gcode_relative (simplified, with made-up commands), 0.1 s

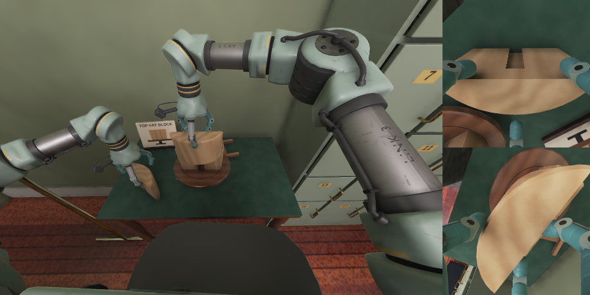R 486 106 288, -1 0 -100, 100 5 -1, 59, tips 0 -43 147, 28 22 145, -27 22 145. L 438 351 129, 0 0 -100, 5 100 0, 101, tips 0 60 147, 48 -28 146, -51 -29 147. Base. Camera 109 6 617, 70 3 -71, 4 -100 0

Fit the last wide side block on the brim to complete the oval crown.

T1 G91 G1 X0.3 Y0.0 Z-6.9 A0.0 B0.0 C0.0 S44.6
T2 G91 G1 X0.0 Y-1.0 Z-1.7 A0.0 B0.0 C0.0 S91.7
T2 M100 (thumb) 0.0 -1.4 0.0
T2 M100 (index) -1.4 0.8 0.0
T2 M100 (middle) 1.1 0.8 0.0
